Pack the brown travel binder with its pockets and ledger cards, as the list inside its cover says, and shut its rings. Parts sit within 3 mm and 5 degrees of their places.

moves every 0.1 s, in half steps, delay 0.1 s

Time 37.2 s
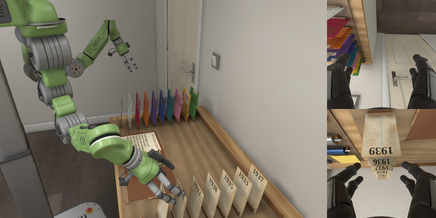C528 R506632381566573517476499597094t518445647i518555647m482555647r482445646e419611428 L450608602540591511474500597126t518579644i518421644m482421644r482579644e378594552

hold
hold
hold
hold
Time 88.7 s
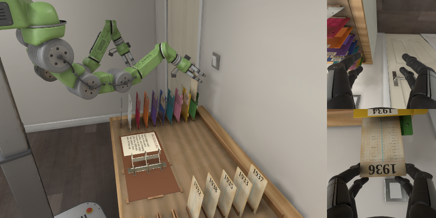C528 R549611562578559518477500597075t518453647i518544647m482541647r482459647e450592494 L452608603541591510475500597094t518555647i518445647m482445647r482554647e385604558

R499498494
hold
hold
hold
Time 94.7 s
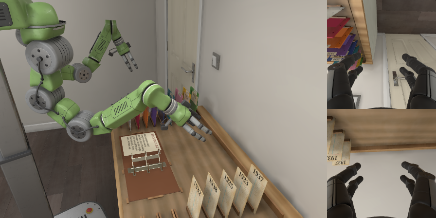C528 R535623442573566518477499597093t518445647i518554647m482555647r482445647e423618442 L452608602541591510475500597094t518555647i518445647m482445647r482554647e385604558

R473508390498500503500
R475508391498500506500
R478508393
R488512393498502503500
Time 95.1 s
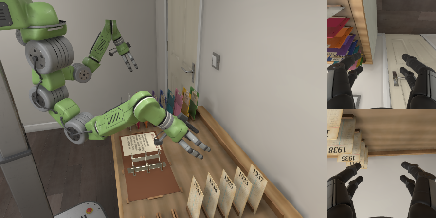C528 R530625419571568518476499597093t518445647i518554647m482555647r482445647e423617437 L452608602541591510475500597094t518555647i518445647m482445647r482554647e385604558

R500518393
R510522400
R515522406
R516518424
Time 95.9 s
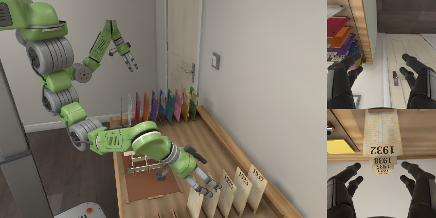C528 R533632387570569517477500597093t518445647i518554647m482555647r482445647e432614423 L452608602541591510475500597094t518555647i518445647m482445647r482554647e385604558

hold
R497498501500500500500
R497502501t500503500m500499500r500501500
R498508503t500504500i500498500m500498500r500502500
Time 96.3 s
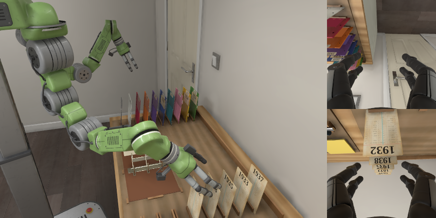C528 R533632387570569517477500597093t518445647i518554647m482555647r482445647e433614423 L452608602541591510475500597094t518555647i518445647m482445647r482554647e385604558

R497516505t500502500i500499500m500499500r500501500
R495528504t500501500i500499500m500498500r500502500
R493534503i500499500
R493536503
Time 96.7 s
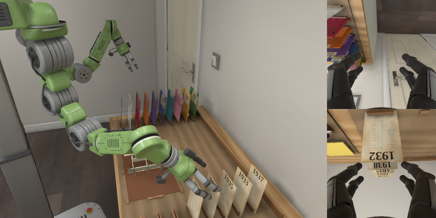C528 R533637388570569517477500597089t518448647i518553647m482553647r482447647e432615424 L452608602541591510475500597094t518555647i518445647m482445647r482554647e385604558

R494530501t500501500m500499500r500501500
R494520501499498502500t500499500m500500499
R496508499m500501500
R497502501500500500500m500501500
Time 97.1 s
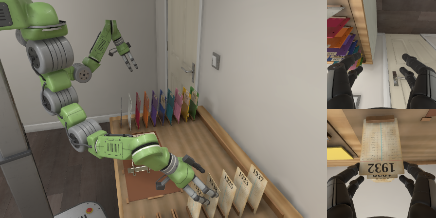C528 R532642388570570517476500597089t518448647i518553647m482552646r482447647e430617425 L452608602541591510475500597094t518555647i518445647m482445647r482554647e385604558

hold
hold
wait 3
R496498502
hold
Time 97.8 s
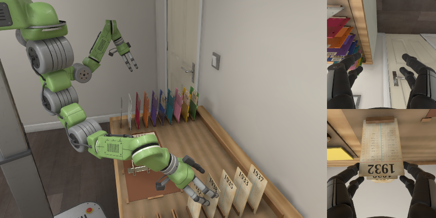C528 R532643388570570517477500597089t518447647i518553647m482553647r482448647e430617425 L452608602541591510475500597094t518555647i518445647m482445647r482554647e385604558

hold
R497496501
hold
Rt500503500i500498500m500497500r500502500
Rt500505500i500493500m500491500r500508500
Ri500490500m500495500r500504500
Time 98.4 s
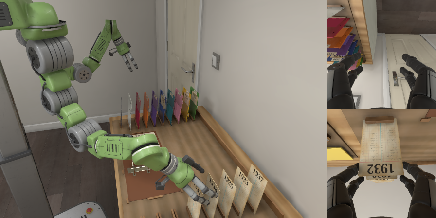C528 R532642389570570517477500597087t518449647i518552647m482552647r482449647e430617425 L452608602541591510475500597094t518555647i518445647m482445647r482554647e385604558

Ri500496500m500495500r500505500
Ri500496500m500495500r500505500
Rt500502500
Rt500503500
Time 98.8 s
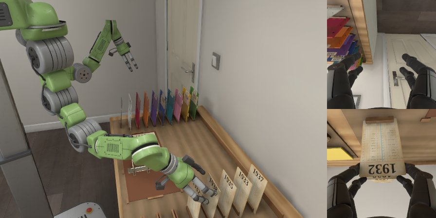C528 R532642389570570517477500597077t518452647i518545647m482544647r482455647e430617425 L452608602541591510475500597094t518555647i518445647m482445647r482554647e385604558

Rt500501500m500498500
Ri500497500m500498500r500502500
R497492501
R498482503t500502500i500496500m500497500r500503500
R498466511
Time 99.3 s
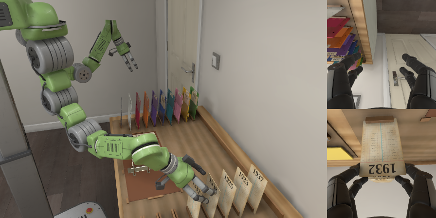C528 R532642389570570517477500597075t518452647i518544647m482541647r482458647e430617425 L452608602541591510475500597094t518555647i518445647m482445647r482554647e385604558

R496454524
R490448546
R484444569
R480444586
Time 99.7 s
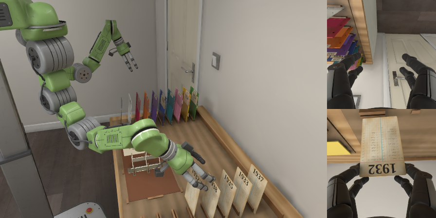C528 R531633396570570517477500597075t518453647i518543647m482540647r482460647e430616427 L452608602540591510475500597094t518555647i518445647m482445647r482554647e385604558

R481446596
R485450601e480502537
R492454601501498498500e486502531
R503460602e494500527
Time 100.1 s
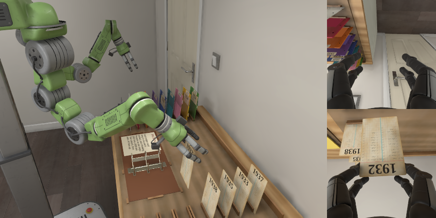C528 R528622415570570516477500597075t518453647i518543647m482539647r482460647e425616434 L452608603541591510475500597094t518555647i518445647m482445647r482554647e385604558

R514464604502498497500e500496524
R519468607502500497500e505496525
R519470607501500496500e510496521
R516470608501498496500e511496522
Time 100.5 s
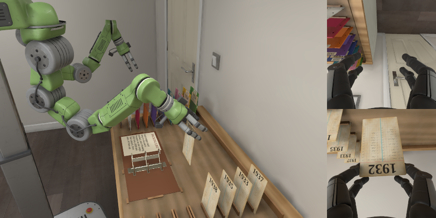C528 R532615437571568516477500597075t518453647i518543647m482539647r482460647e424616440 L452608602541591510475500597094t518555647i518445647m482445647r482554647e385604558

R510470609503498495500e513496523
R504472607e512494525
R499474608502500497500e511494527
R490474607501500496500e508494527
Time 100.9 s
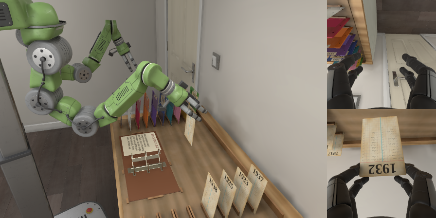C528 R534609460573566517477500597075t518453647i518543647m482539647r482460647e426615445 L452608602541591510475500597094t518555647i518445647m482445647r482554647e385604558

R483474607501498496500e507494529
R477472605501498496500e507494532
R472472605
R468472604502500497500
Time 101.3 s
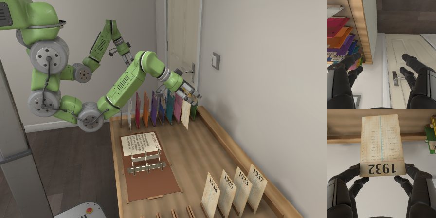C528 R531604483575564517477501597075t518453647i518543647m482539647r482460647e428613451 L452608603541591510475500597094t518555647i518445647m482445647r482554647e385604558

R468470604502498497500
R468468604502498497500
R471468603501500496500
R469468605501500496500
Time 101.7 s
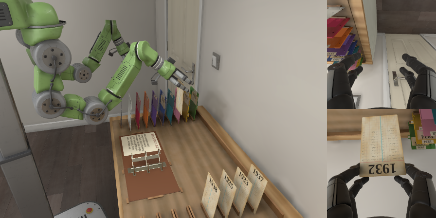C528 R525598505576562518477500597075t518453647i518543647m482539647r482460647e429611459 L452608603541591510475500597094t518555647i518445647m482445647r482554647e385604558

R469470605502498497500
R471476606502498497500
R471482606
R472492605
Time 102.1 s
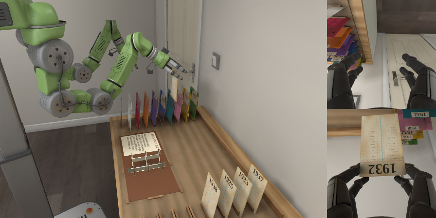C528 R519592527578560518477501597075t518453647i518543647m482539647r482460647e431606471 L452608603541591510475500597094t518555647i518445647m482445647r482554647e385604558

R475502601
R478518589
R483532571
R488548545
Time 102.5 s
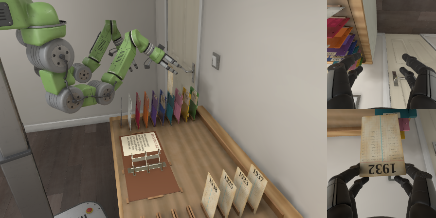C528 R514594548578560518477501597075t518453647i518543647m482539647r482460647e431601483 L452608603541591510475500597094t518555647i518445647m482445647r482554647e385604558

R497558522
R503560507
R506556499501500498500
R506540499
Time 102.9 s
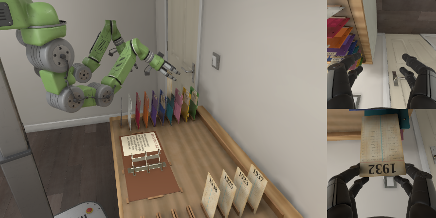C528 R514606553578560518477500597075t518453647i518543647m482539647r482460647e430604484 L451608603541591510475500597094t518555647i518445647m482445647r482554647e385604558

R504524498
R501510498
hold
hold
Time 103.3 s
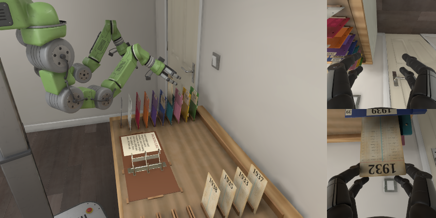C528 R515611553579559518477500597075t518453647i518543647m482539647r482460647e429607482 L452608603541591510475500597094t518555647i518445647m482445647r482554647e385604558

hold
hold
hold
R500498493
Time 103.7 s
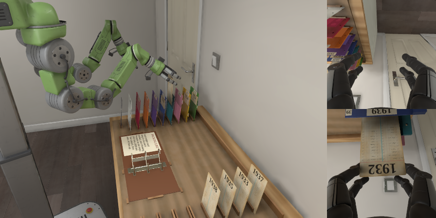C528 R515611553579559518477500597075t518453647i518543647m482539647r482460647e429607482 L452608603541591510475500597094t518555647i518445647m482445647r482554647e385604558

hold
hold
hold
R503500499
R506502502501500498500
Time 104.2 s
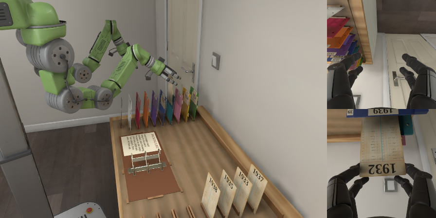C528 R515611553579559518477500597075t518453647i518543647m482539647r482460647e429607482 L452608603541591510475500597094t518555647i518445647m482445647r482554647e385604558

R508506503505500496500
R509510504506500495500
R508516503
R505522503502502497500
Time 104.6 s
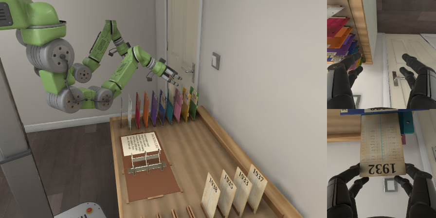C528 R517612554580557520477498597075t518453647i518543647m482539647r482460647e429608481 L452608603541591510475500597094t518555647i518445647m482445647r482554647e385604558

R501526503
R497530501
R497536498
R499538497
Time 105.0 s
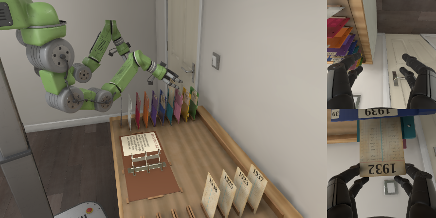C528 R518618555581556519478498598074t518453647i518543647m482539647r482460647e429609481 L452608603541591510475500597094t518555647i518445647m482445647r482554647e385604558

R499534497
R499532497
R499522497
R499514497
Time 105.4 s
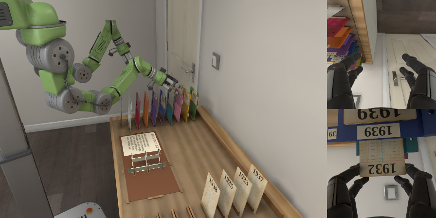C528 R518625555581556519478498598074t518453647i518543647m482539647r482460647e428612479 L452608603541591510475500597094t518555647i518445647m482445647r482554647e385604558

hold
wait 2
Rt500501500i500499500
Rt500501500i500500501
Rt500499500i500501500m500501500r500499500
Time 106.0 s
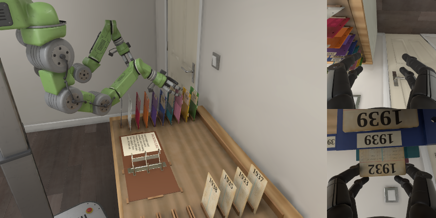C528 R518627555581556519478498598076t518453647i518544647m482539647r482460647e427612479 L452608603541591510475500597094t518555647i518445647m482445647r482554647e385604558

Rt500498500i500502500m500502500r500498500
Rt500497500i500502500m500503500r500497500
Rt500497500i500503500m500504500r500496500
Rt500492500i500508500m500513500r500487500
Ri500509500m500513500r500487500
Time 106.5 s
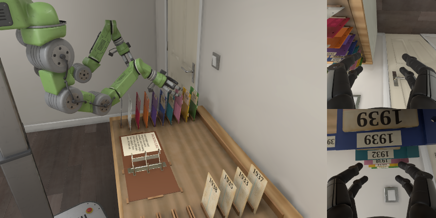C528 R518627555581556519478498598082t518449647i518547647m482543647r482457647e427612479 L452608603541591510475500597094t518555647i518445647m482445647r482554647e385604558

Rt500497500
Rt500501500
hold
hold
R498494496i500500499
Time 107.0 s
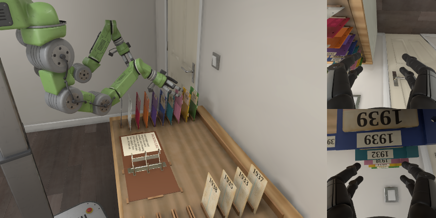C528 R518627555581556519478498598094t518445647i518555647m482555647r482445647e428612479 L452608603541591510475500597094t518555647i518445647m482445647r482554647e385604558

R499486494
R504476483
R508468464
R512464440
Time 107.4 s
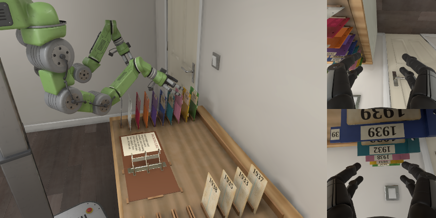C528 R518624553581556520478498597093t518445647i518555646m482555647r482445647e428612479 L452608603541591510475500597094t518555647i518445647m482445647r482554647e385604558

R518468418
R522474401
R523478392e492518448
R523486392499500502500e491516450
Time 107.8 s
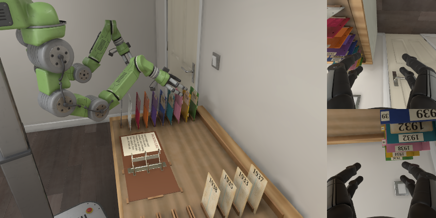C528 R522618536581556520478498597093t518445647i518555646m482555647r482445647e426614470 L452608603541591510475500597094t518555647i518445647m482445647r482554647e385604558

R523494392498500503500e489512452
R520500393499500504500e487510452
R518506391499500504500e484510455
R518508391498502503500e484508460
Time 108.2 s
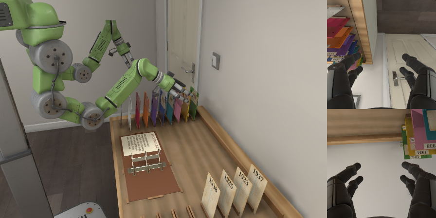C528 R527617513579558520477497597093t518445647i518555646m482555647r482445647e424617459 L452608603541591510475500597094t518555647i518445647m482445647r482554647e385604558

R519508390498502503500e488506465
R519508390497500505500e490504469
R519506390497500505500e494502474
R521506391499502504500e499500477
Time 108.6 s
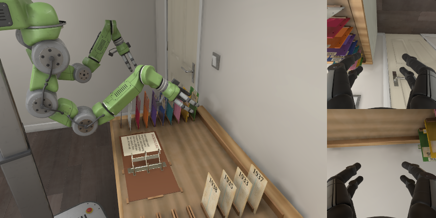C528 R531619491577561520477498597093t518445647i518555646m482555647r482445647e420618451 L452608603541591510475500597094t518555647i518445647m482445647r482554647e385604558

R521508391499502504500e502500479
R516506392498500503500e504500481
R511506391497500505500e507500483
R507506391
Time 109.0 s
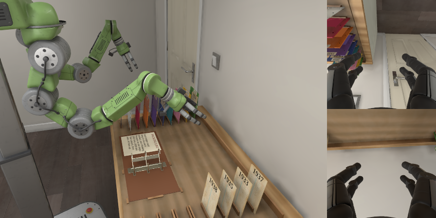C528 R535621468575563519476498597093t518445647i518555646m482555647r482445647e420618447 L452608603541591510475500597094t518555647i518445647m482445647r482554647e385604558

R507508391498500503500
R507508391497500505500
R511506391497502505500
R513506393498502506500
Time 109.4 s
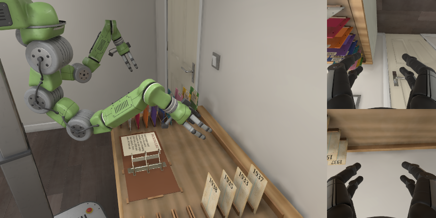C528 R536623445573566519476499597093t518445647i518555646m482555647r482445647e422618443 L452608602541591510475500597094t518555647i518445647m482445647r482554647e385604558

R514508391
R512508390498500503500
R514510391497500505500
R516512392
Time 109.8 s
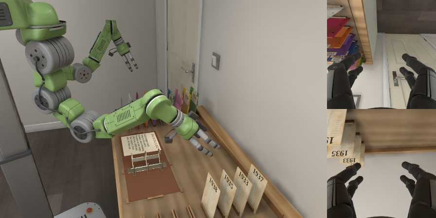C528 R540625422571568518476499597093t518445647i518555646m482555647r482445647e429616436 L452608602541591510475500597094t518555647i518445647m482445647r482554647e385604558

R518518396
R520520400
R519520409
R515518425
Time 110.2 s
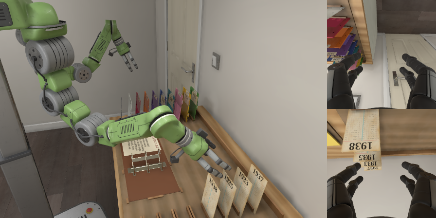C528 R544629401570569518476499597093t518445647i518555646m482555647r482445647e437612427 L452608602541591510475500597094t518555647i518445647m482445647r482554647e385604558

R511514449
R505506472
hold
hold
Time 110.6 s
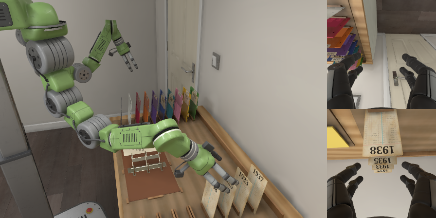C528 R546632391570569518476499597093t518445647i518555646m482555647r482445647e441610421 L452608602541591510475500597094t518555647i518445647m482445647r482554647e385604558

hold
hold
hold
hold
R498498503
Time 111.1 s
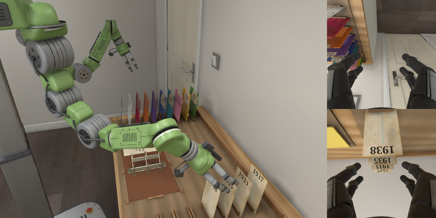C528 R546632391570569518476499597093t518445647i518555646m482555647r482445647e441610421 L452608602541591510475500597094t518555647i518445647m482445647r482554647e385604558

R497498505
hold
hold
hold
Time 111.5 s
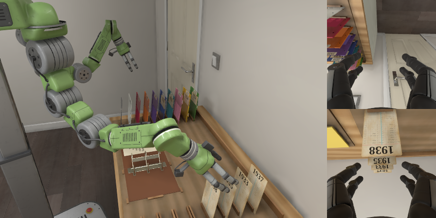C528 R546632392570569517476499597093t518445647i518555646m482555647r482445647e441611421 L452608602541591510475500597094t518555647i518445647m482445647r482554647e385604558

R496504499t500502500i500498500m500498500r500502500
R496512499i500496500m500497500
R496524499499500502500r500502500
R496532499
R494534501i500501500m500501500
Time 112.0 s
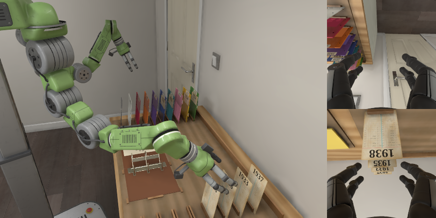C528 R546635391570570517476500597089t518447647i518552646m482552647r482446647e440611422 L452608602541591510475500597094t518555647i518445647m482445647r482554647e385604558

R494532501m500501500
R494524501
R496514499498502499500
R496506499
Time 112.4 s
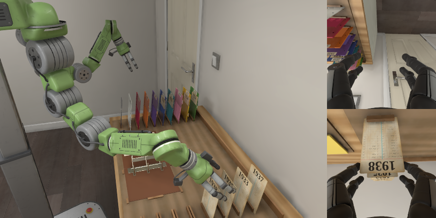C528 R546642392569570517476500597089t518447647i518552646m482553647r482447647e439614422 L452608602541591510475500597094t518555647i518445647m482445647r482554647e385604558

hold
hold
Rt500503500i500496500m500497500r500502500
Rt500509500i500494500m500492500r500508500
Rt500510500m500495500r500510500
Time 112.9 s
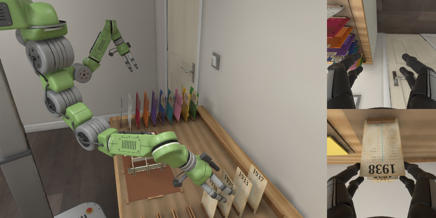C528 R545643391570570516477500597088t518447647i518552646m482552647r482447647e439614423 L452608602541591510475500597094t518555647i518445647m482445647r482554647e385604558

Rt500502500i500494500m500495500r500504500
Rt500499500i500495500m500495500r500504500
Rt500499500
Rt500498500i500499500
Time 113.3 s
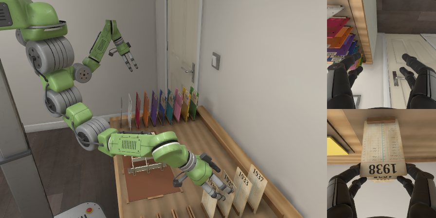C528 R546643391570570516477500597075t518453647i518545646m482545647r482455647e439614423 L452608602541591510475500597094t518555647i518445647m482445647r482554647e385604558

Rt501500500i500497500r500502500
R497496501
R497490501t500503500i500496500m500498500r500503500
R498482503m500497500
R498468511
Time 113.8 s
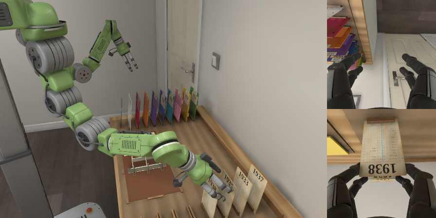C528 R546642391570570516477500597075t519452647i518543646m482542647r482458647e439614423 L452608602541591510475500597094t518555647i518445647m482445647r482554647e385604558

R497456522
R492446543
R484446566
R480446586
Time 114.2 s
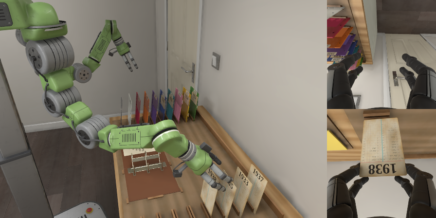C528 R545634396570570516477500597074t518453647i518543646m482540647r482459647e438613425 L452608602540591510475500597094t518555647i518445647m482445647r482554647e385604558

R479446595
R480450597
R480454600503498499500
R482460604501498498500
